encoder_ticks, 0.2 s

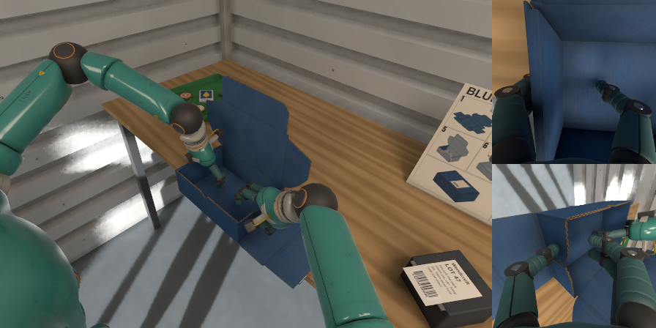R joints 111 81 -72 106 128 -53 -49, 529 -101 877, 5 71 -70, 0 70 71, 43, tips 0 -31 146, 12 29 146, -12 29 146. L joints 143 56 -106 102 -85 70 -17, 570 104 823, 26 7 -96, 0 -100 -8, 67, tips 0 42 145, 12 -42 147, -12 -42 147. Torso joints 305. Base. Camera 198 -435 1424, 52 55 -65, 73 -69 0
3309,2974,1230,3256,3509,1447,1489,43,0,-31,146,12,29,146,-12,29,146,3674,2682,837,3210,1078,2840,1857,67,0,42,145,12,-42,147,-12,-42,147,305,0,0,2048

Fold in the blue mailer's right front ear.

3345,2941,1197,3274,3480,1485,1543,43,0,-31,146,12,29,146,-12,30,147,3668,2661,824,3200,1074,2844,1862,81,0,55,146,12,-42,147,-12,-42,147,304,0,0,2048
